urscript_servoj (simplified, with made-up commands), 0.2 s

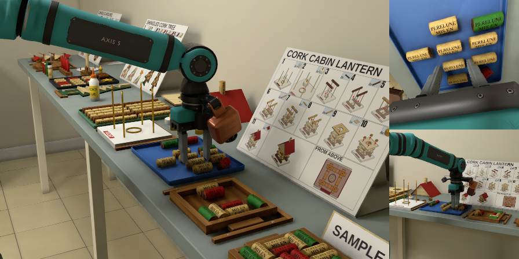R joints 18 -4 111 0 73 76, 578 -164 34, 0 0 -100, 100 -6 0, 50. Camera 49 -1037 431, 49 81 -31, 86 -52 0
servoj([0.3073, -0.0708, 1.9379, -0.0018, 1.2756, 1.3223])
rq_move(139)

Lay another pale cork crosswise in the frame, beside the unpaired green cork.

servoj([0.3074, -0.0700, 1.9414, -0.0020, 1.2701, 1.3222])
